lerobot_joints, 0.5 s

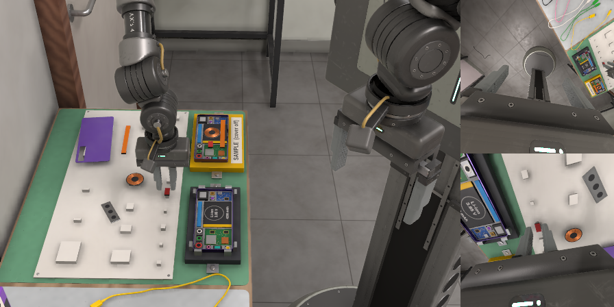R joints 80 58 -124 114 -52 -21 -90, 363 -393 46, -1 0 -100, 77 -63 0, 20. L joints 129 21 -93 130 -74 34 -157, 368 121 445, 0 0 -100, 0 -100 0, 110. Torso joints 866. Base. Camera 840 398 957, -48 -57 -67, -77 63 1
{"right_j1.pos": 79.8, "right_j2.pos": 57.5, "right_j3.pos": -123.7, "right_j4.pos": 114.1, "right_j5.pos": -52.4, "right_j6.pos": -21.0, "right_j7.pos": -89.6, "right_grip.pos": 18, "left_j1.pos": 128.6, "left_j2.pos": 21.0, "left_j3.pos": -93.0, "left_j4.pos": 129.6, "left_j5.pos": -73.8, "left_j6.pos": 34.4, "left_j7.pos": -157.4, "left_grip.pos": 100, "t1.pos": 866.2, "forward.pos": 0.0, "left.pos": 0.0, "turn_left.pos": 0.0}

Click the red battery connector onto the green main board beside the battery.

{"right_j1.pos": 78.5, "right_j2.pos": 57.2, "right_j3.pos": -123.7, "right_j4.pos": 113.0, "right_j5.pos": -51.2, "right_j6.pos": -21.4, "right_j7.pos": -90.4, "right_grip.pos": 18, "left_j1.pos": 128.6, "left_j2.pos": 21.0, "left_j3.pos": -93.0, "left_j4.pos": 129.5, "left_j5.pos": -73.9, "left_j6.pos": 34.5, "left_j7.pos": -157.4, "left_grip.pos": 100, "t1.pos": 866.2, "forward.pos": 0.1, "left.pos": 0.0, "turn_left.pos": 0.0}
